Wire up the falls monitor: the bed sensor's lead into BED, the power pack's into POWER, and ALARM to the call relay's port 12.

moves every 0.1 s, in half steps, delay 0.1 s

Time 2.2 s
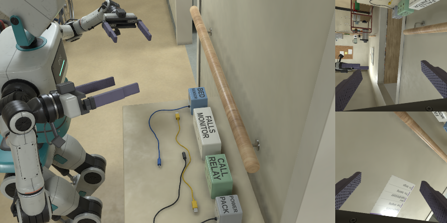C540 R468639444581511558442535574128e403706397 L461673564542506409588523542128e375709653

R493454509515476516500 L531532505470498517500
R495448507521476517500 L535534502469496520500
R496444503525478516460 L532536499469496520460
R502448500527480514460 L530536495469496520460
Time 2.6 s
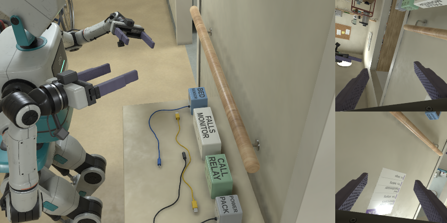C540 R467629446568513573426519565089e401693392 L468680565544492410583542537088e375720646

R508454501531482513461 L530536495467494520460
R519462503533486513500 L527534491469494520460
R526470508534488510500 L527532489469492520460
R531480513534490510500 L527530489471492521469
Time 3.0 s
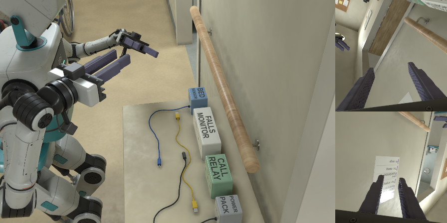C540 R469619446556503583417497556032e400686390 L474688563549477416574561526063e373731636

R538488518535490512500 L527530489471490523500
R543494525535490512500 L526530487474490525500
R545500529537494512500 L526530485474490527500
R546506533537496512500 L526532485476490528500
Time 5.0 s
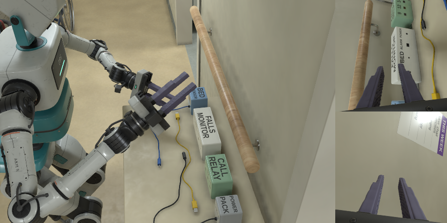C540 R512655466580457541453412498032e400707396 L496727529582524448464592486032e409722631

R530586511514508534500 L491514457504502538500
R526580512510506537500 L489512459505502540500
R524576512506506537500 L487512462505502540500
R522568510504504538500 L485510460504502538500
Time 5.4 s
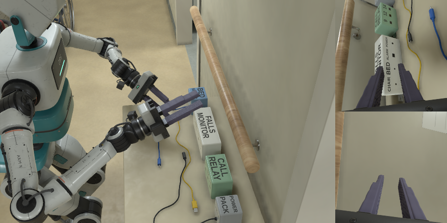C540 R518674468591474532476403491032e403702395 L495731520571548448439579489032e423716624

R518562511502502538500 L485508460504502538500
R514558508500502538500 L485508460507502539500
R509556507499502541500 L485506458506502537500
R503552506499500541500 L485506458504502538500
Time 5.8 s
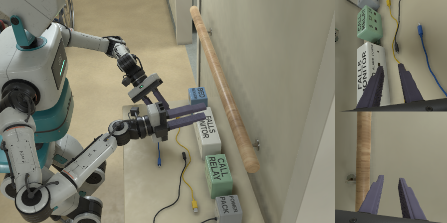C540 R522688470596500529503401489032e408696395 L492733511554568450419558492032e433710613

R499548504499498539500 L485506460504502538500
R494544503499496539500 L483504460504502538500
R492544503499496539500 L481504461504502538500
R489542504499494539500 L479504463504502538500
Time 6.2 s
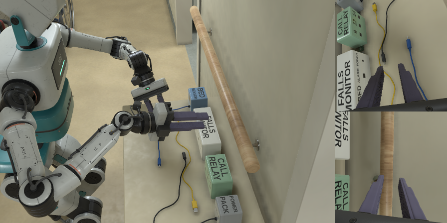C540 R523698471591528530532406491032e412690395 L488734502531582452406533495032e441704600

R485540505500494536500 L478508465504502536500
R486532502501494530500 L480512469503502528500
R488522502500496522500 L483514474502502522500
R492514501500498514500 L491510483502500514500
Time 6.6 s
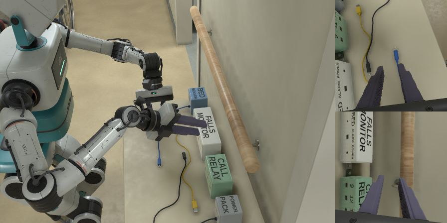C540 R520707472580551533556417494032e415686396 L484736495508588454400507498032e444701588

R496508501501498508500 L496506490501500506500
L497502496
hold
hold
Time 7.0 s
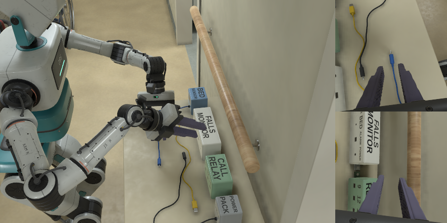C540 R519709472575556534562421494032e416686396 L482737492501589454400500498032e444700584

hold
L500522490
L500546478
L499562468
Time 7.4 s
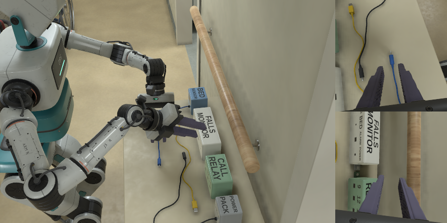C540 R519708472575556534561421494032e416686396 L482741490501589454400501498032e444701584

L501566467500498502500
L501556471
L500544478
L500526486
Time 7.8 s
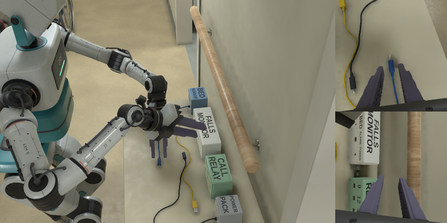C540 R519709472575556534561421494032e416686396 L483753484501589454400499497032e442706577

L499514494
L502506498
hold
L500500500
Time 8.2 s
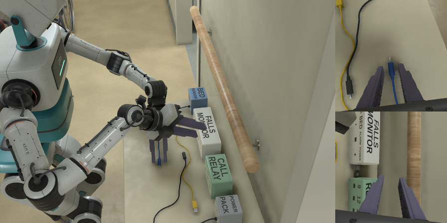C540 R519708472575556534561421494032e416686396 L483756482501589454400500497032e441707575

hold
hold
hold
L500500500500500500468
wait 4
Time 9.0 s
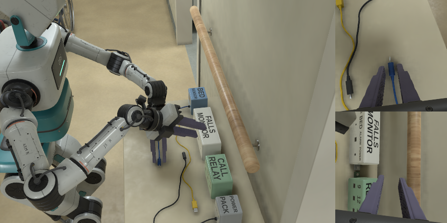C540 R519709472575556534561421494032e416686396 L483756482501589454400500497015e441707575

hold
R498504500499500504500 L500488502500498500500
R494512501500498512500 L503470504500492500500
R490522500501496520500 L507460507500484500500
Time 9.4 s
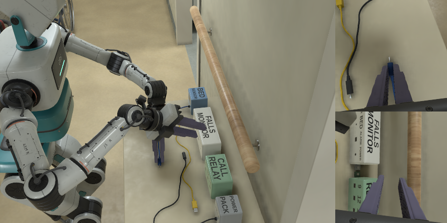C540 R519709472575557534562422495032e417686396 L482755483501589454400500497011e441707576

R486530498501494528500 L510464512500474500500
R482534499499492533500 L513468516500466500500
R478534502500492535500 L515470516500464500500
R478534502502492534500 L515470516500464500500
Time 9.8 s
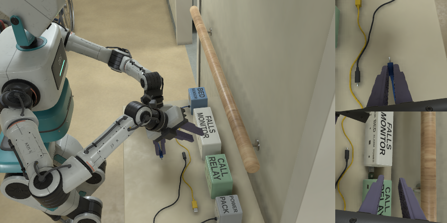C540 R516715471561571537576436498032e420685398 L485748485510589455402500478011e442705579

R478534502502492534500 L513470518500464500500
R478532502502492534500 L514476520500464500500e506488511
R476530502500492535500 L516482524500464500500
R476528502500492535500 L519488527500464500500
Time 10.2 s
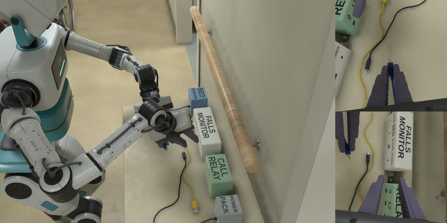C540 R511722472538583541591458502032e426686402 L488741489522589460412500453011e443704581

R474526502499490533500 L519494529500464500500
R472524503499490533500 L520498533500464502500
R472520503499492533500e531490527 L522500535500464502500
R476514504499492529500e529492528 L522502535500464500500
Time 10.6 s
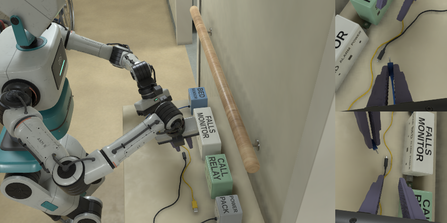C540 R505728472513590542598482509032e433686408 L492740496532589467428500430011e443704584

R482510503499494520500 L520502533500464498500
R488508502498496513500 L520500533502464500500
R492504501499498506500 L520500533502464500500
R496502501501500504500 L520500533500464500500
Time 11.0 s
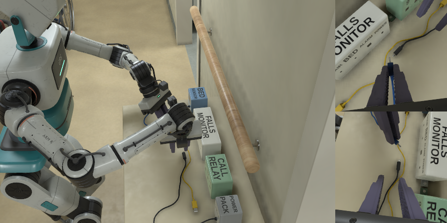C540 R501730473496591542599498514032e437685413 L496740503540589477450500413011e443704584

L518502535500464500500
R500500500 L521504531500464500500
L522508525500464500500
L525516518500464500500
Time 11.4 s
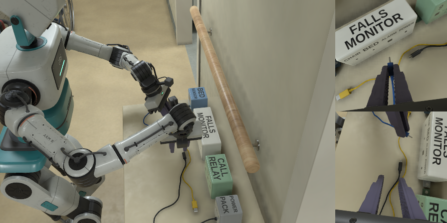C540 R500731473494590542599500514032e438685413 L501740511544589489475500403011e443705583

L529522513502464500500
L528522507502468500500
L521518505500476498500
L515514504500484498500
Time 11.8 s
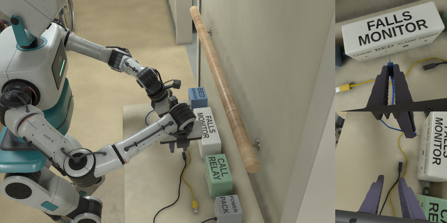C540 R500731473494590542599500514032e438685413 L507744514545589501502501400011e442704577

L509508503500490500500
L504502501500494500500
hold
hold
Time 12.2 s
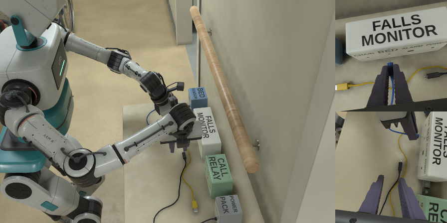C540 R500730473494590542599500514032e438685413 L509746514545589506511500401011e442704574

hold
hold
L504504499498502500500
L506506501
L508506501
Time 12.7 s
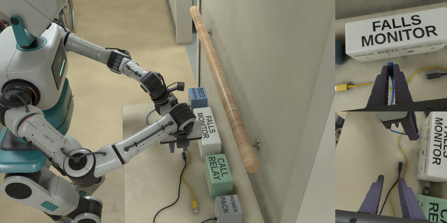C540 R500730473494590542599500514032e438685413 L509747514545589505510500401011e442704574

L508506501
L508504501
L508504501
L510500500
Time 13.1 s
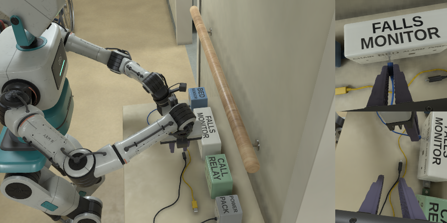C540 R500730473494590542599500514032e438685413 L511748515545589504510500401011e442704574

L512498500
L508500501
hold
hold
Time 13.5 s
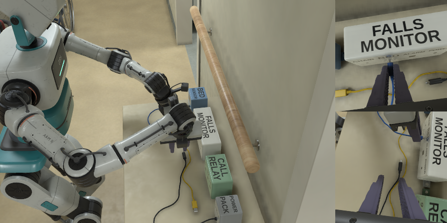C540 R500730473494590542599500514032e438685413 L512748515545589505510500401011e442704573

L506500501
L510500500
L510500500
L512500500
L514500502
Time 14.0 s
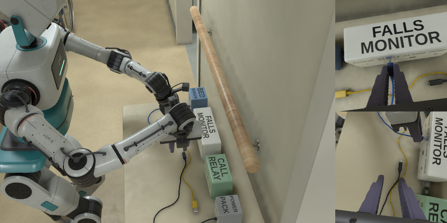C540 R500730473494590542599500514032e438685413 L513748515545589505511500401011e442703573

L516500501
L518500501
L518500501
L518500501
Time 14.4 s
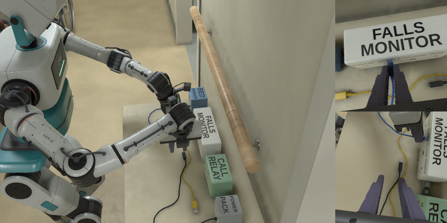C540 R500730473494590542599500514032e438685413 L514748515544590505511500401011e443702572

L521500503
hold
hold
L514500502
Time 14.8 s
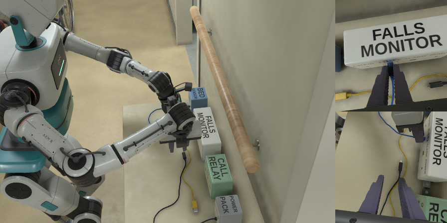C540 R500730473494590542599500514032e438685413 L514748515543590505511500401011e443702571

L508500501
L504500499
L500500500
Le501500508
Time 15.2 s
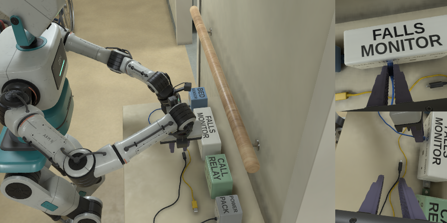C540 R500730473494590542599500514032e438685413 L514748515544590505511500401011e443703572

hold
hold
R500500500498500500487 L500500500500500500521
hold
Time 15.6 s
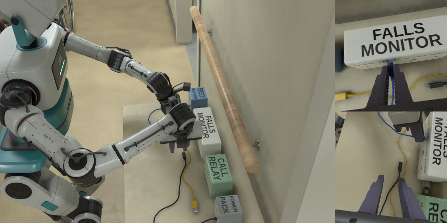C540 R500730473494590542599500514032e438685413 L514748515545589505511500401011e443703573

hold
hold
hold
hold
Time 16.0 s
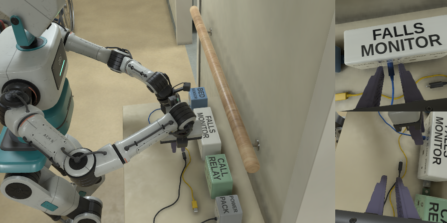C540 R500730473494591541599500514019e438685414 L514748515545589504511500401032e443703573

R502502502 L498498500
R514510512 L486480498
R526522522502500500500 L470460503
R528540534 L460450527
R523552537 L459452556
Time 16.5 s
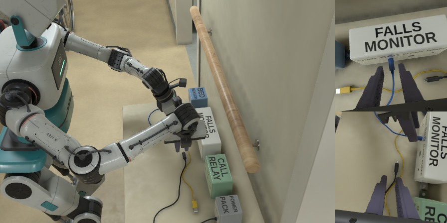C540 R504734476494590542599500514019e440686417 L510742516545589504510499401032e443702574

R513546530 L465466583500500502500e499508579
R505534519 L472480598e493510588
R500522510 L475488604501498504500e487512589
R499512506 L475490604e483506590
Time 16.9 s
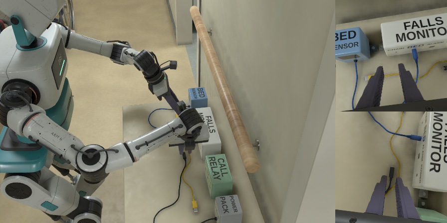C540 R506743482494590542599500514019e443690422 L502735534545589504510499401032e442704591

L475490606501500504500e481486601
L477488605e478464609
L477488605501500504500e470468600
L476488599e462484586
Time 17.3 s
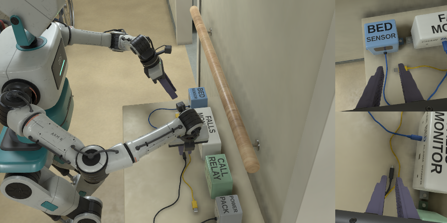C540 R506744483494590542599500514019e443691422 L497732556544590504511499401032e438702613

R500500500 L480492583
L484494564
L491496540
L496496523502498502500
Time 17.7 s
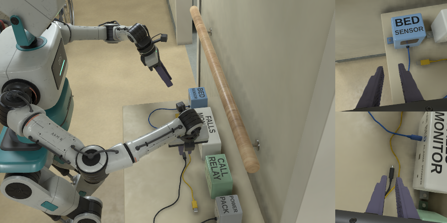C540 R506744483494590542599500514019e443691422 L493731573543590504510499401032e429700628

hold
L500500502500500502500
hold
hold
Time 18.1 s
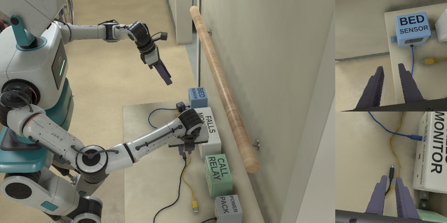C540 R506744483494590542599500514019e443691422 L492730575542591504511500401032e428699630

R498524511
R498546523
R496554527
R497546521502500500500
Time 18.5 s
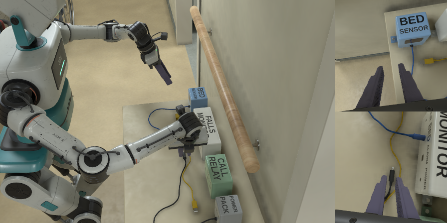C540 R506750486494590542599500514019e443693423 L492730575542591505511500401032e428699630

R498532514
R499516508
R501506504
hold
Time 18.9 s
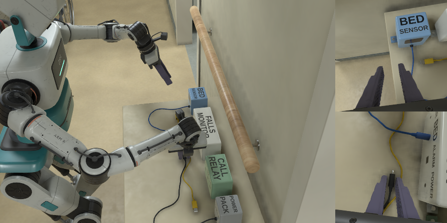C540 R505756488494590543599500514019e443696425 L492730574542591505511500401032e428699630

hold
R498504500500500502481
hold
hold
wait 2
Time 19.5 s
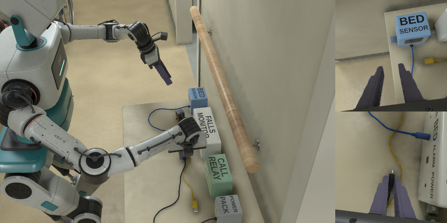C540 R505756488494590543599500514011e443697425 L492730574542591505511500401032e428699630

hold
R500494500500502500500
R500476500500508500500
R500462500500518500500e492482479
R500468502500528500500e487484474
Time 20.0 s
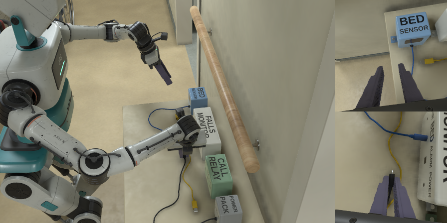C540 R505753489496590543600500509011e442696424 L492730575542591505511500401032e428699630

R500478502500536500500e483488470
R500480500500538502500e483494474
R500478500500538500500
R500480500500538500500
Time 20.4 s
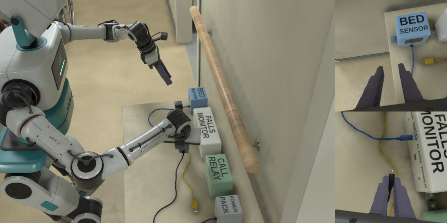C540 R505747489507590543598500483011e439693418 L492730575542591505511500401032e428699630

R500480500500536500500
R500480500502536502500
R500480500500538502500
R500480500500538500500
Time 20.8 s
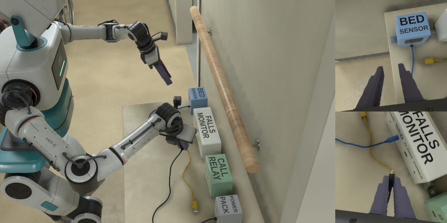C540 R505743489519590539590500456011e436692414 L492730574542591505511500401032e428699630

R500482502500538500500
R498488502500538500500
R497494507500538500500
R499500508500538500500
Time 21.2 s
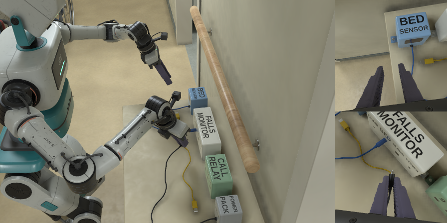C540 R505740489530590532573500432011e435691413 L492730574542591505511500401032e428699630

R505508507500538500500
R513512502500538502500
R516514499500538502500e513502516
R520516497500538500500
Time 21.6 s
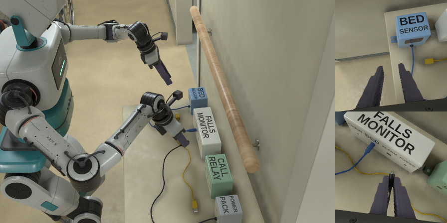C540 R507741490537590522551500414011e437692415 L492730574542591505511500401032e428699630

R520516497500538498500
R518516497500538500500
R516514497500534500500
R512512498500528500500
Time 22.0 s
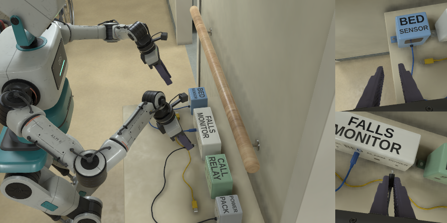C540 R511745490542590511525500403011e440693420 L492730574542591505511500401032e428699630

R508508497500520500500
R504504499500512500500
R504502499
R502500500500502500500
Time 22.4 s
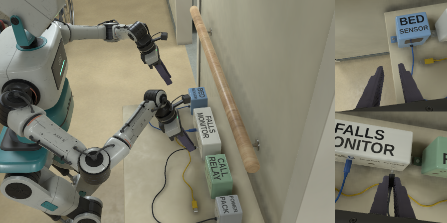C540 R512746489543590505512500401011e442695423 L492730574542591505511500401032e428699630

hold
hold
hold
R502502502500500498500
R504504501
